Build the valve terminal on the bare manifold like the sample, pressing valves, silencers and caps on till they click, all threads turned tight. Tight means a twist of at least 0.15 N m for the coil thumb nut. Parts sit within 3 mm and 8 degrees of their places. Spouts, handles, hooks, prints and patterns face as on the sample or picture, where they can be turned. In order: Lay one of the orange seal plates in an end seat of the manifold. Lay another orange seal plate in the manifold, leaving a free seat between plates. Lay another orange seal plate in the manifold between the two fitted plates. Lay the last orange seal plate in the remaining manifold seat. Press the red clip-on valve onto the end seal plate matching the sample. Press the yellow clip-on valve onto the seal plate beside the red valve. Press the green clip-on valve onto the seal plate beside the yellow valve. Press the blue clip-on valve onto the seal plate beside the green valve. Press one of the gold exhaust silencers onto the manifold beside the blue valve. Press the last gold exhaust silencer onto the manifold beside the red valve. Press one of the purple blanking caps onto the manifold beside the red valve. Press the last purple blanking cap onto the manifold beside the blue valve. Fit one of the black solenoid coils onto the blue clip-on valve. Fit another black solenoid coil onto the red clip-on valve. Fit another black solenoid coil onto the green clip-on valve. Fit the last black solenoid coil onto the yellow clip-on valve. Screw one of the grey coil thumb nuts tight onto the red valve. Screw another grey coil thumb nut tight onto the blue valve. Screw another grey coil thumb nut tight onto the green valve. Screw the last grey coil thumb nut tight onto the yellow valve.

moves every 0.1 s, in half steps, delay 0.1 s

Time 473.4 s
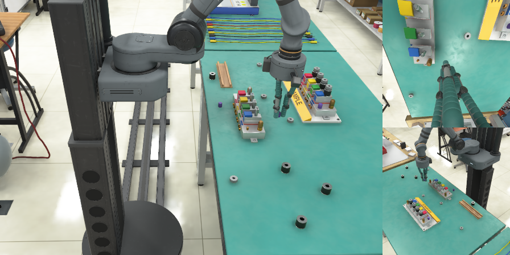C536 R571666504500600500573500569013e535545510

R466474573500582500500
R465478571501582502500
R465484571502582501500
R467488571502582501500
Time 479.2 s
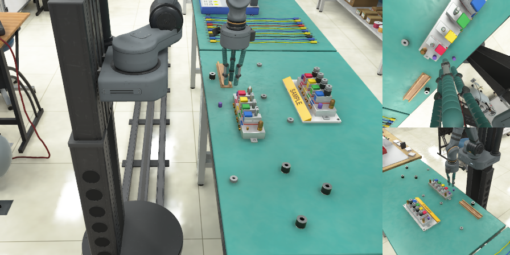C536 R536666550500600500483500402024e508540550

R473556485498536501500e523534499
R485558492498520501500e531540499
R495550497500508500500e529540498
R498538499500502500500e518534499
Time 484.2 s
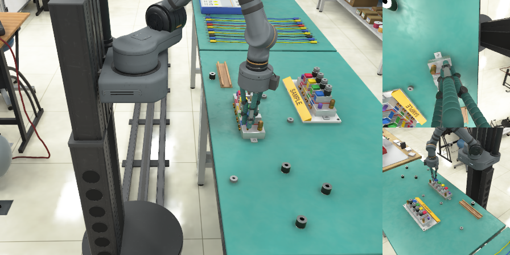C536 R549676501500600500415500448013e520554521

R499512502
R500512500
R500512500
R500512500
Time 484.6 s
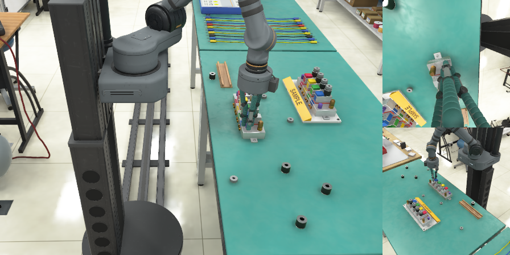C536 R548678501499600500415500448013e521555520

R500512500
R500510500
R500516500
R500520500500500500500
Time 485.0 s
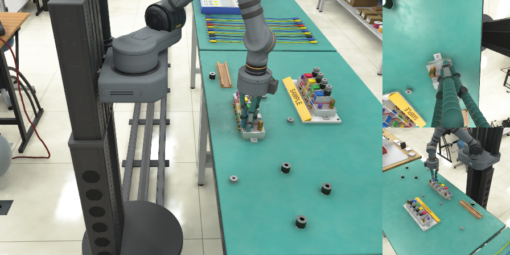C536 R548679501500600500415500448013e522556520

R500524500
hold
hold
R500510500
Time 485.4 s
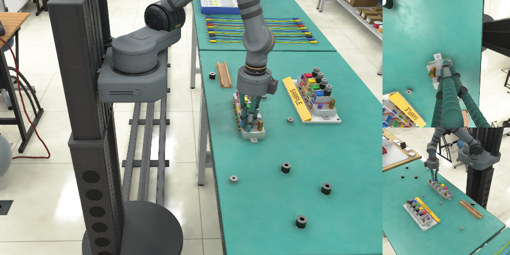C536 R548680501500600500415500448013e522556520

R500502500
R500500500
R500498500
hold
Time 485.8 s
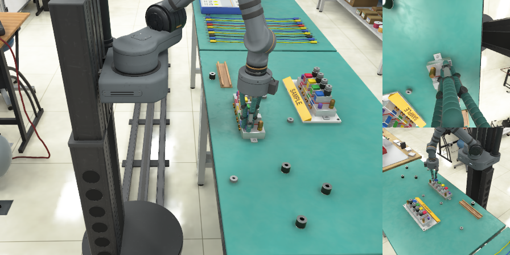C536 R548680501500600500415500448013e522556520

hold
R500498500500500500510
R500498500500500500507
hold
hold
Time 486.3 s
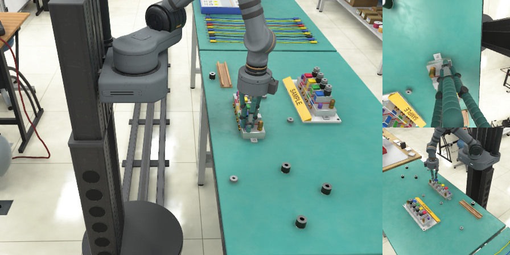C536 R548679501500600500415500448020e522556520

hold
hold
R500480500500500500515
R503456495
R513444473500502500500
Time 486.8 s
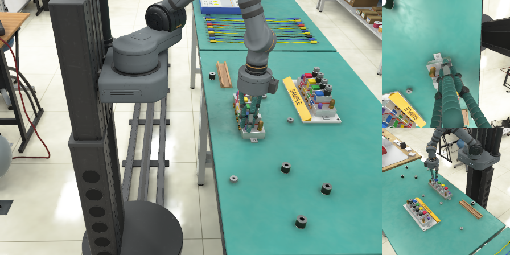C536 R549678501500600500415500448021e521555520

R528446448500506500500
R547472419500510500500
R557502399500512500500e542536437
R559524392500512500500
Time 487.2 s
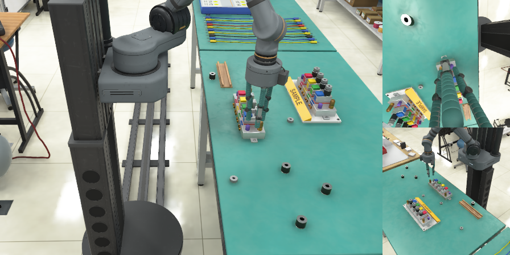C536 R554667491500600499413500451035e521552517

R555530400500512500500
R550530410499510498500
R543530422499508498500
R534530440497506497500
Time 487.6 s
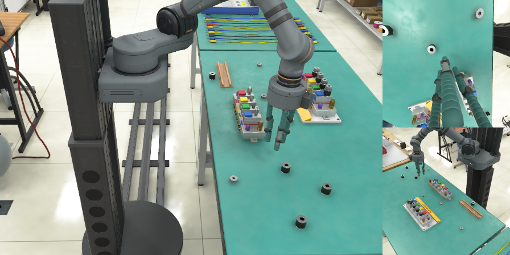C536 R566673469499600500409499459035e533563501

R526528455497506497500
R515526475
R507522489
R503512497
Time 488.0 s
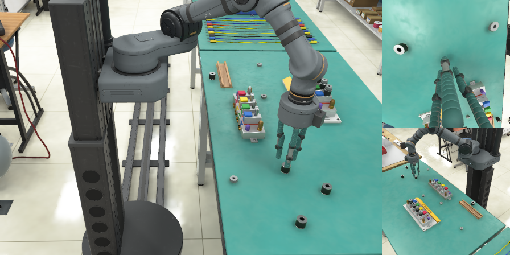C536 R572679459499600500407499462035e538570493

R500504500
hold
hold
R500506500
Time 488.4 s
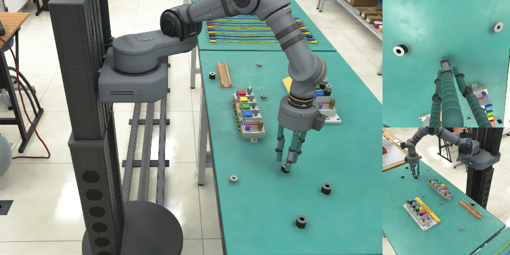C536 R572681459500600499407500462035e538571492

R500512500
R500514500502500501500
R500512500
R500508500500500500500
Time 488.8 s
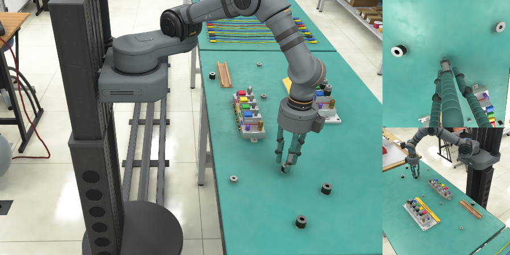C536 R572683459500600500407500462035e539572492

R500502500
hold
hold
R500500500500500500485
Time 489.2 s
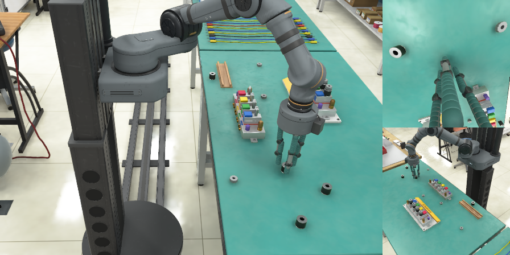C536 R572683459500600500407500462035e539573491

hold
R500500500
hold
hold
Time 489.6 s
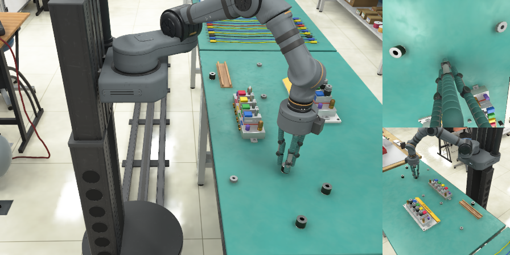C536 R572683459500600500407500462025e539573491

hold
R500500500500500500495
hold
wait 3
R497484511
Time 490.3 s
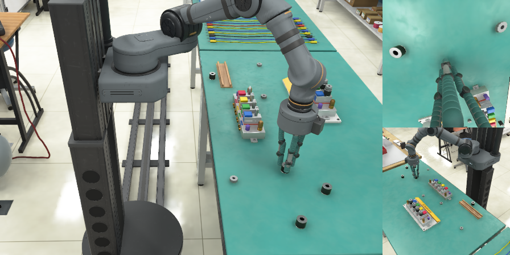C536 R572684459500600500407500462024e539573491

R492468530
R482454558
R474448581
R469446599
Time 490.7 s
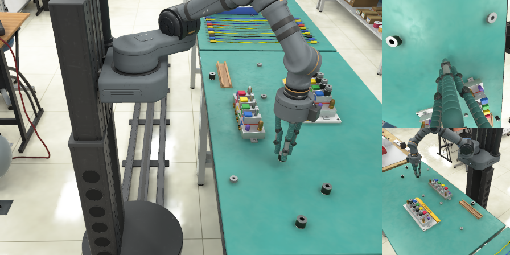C536 R569676467501600500407500462024e536567497

R468446608
R466446610
R466448608
R469456597
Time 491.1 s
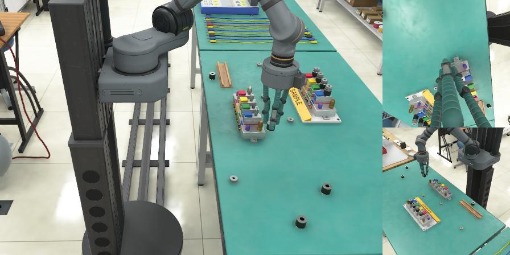C536 R562664490501600499407500462024e526554515

R473464585
R480474571
R484484557
R490500536
